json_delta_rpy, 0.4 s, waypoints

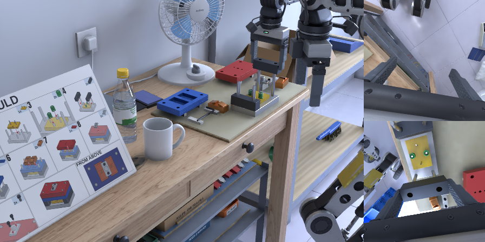R 312 -318 140, 0 0 -100, 76 -65 0, 90. L 339 219 282, 0 0 -100, 0 100 0, 110. Base. Camera 668 1279 754, -5 -89 -46, -100 5 0

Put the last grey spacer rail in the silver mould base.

{"right": {"position": {"x": 0.4, "y": 0.2, "z": -26.9}, "rotation": {"roll": 0.0, "pitch": 0.0, "yaw": -0.5}, "grip": 0.73}, "left": {"position": {"x": -0.2, "y": 0.2, "z": 0.0}}, "base": {"forward": -0.1, "left": 0.1, "turn_left": 0.0}}
